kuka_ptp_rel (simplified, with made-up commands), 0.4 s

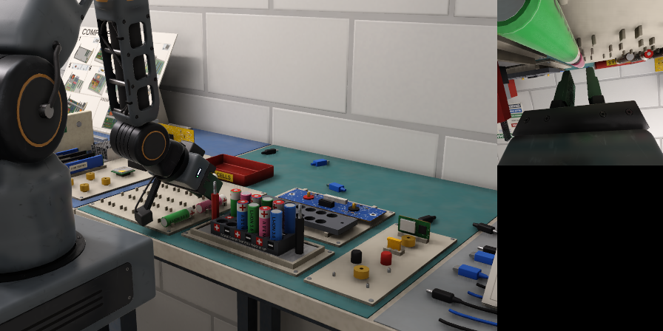R joints -18 41 131 -155 44 -5, 507 84 848, 78 -6 -62, 8 100 0, 22. Torso joints 515. Base. Camera -319 -603 1213, 78 56 -29, 58 -81 -1

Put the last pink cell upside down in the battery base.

PTP_REL {A1 -0.02, A2 3.23, A3 -1.26, A4 -0.80, A5 1.80, A6 1.15}
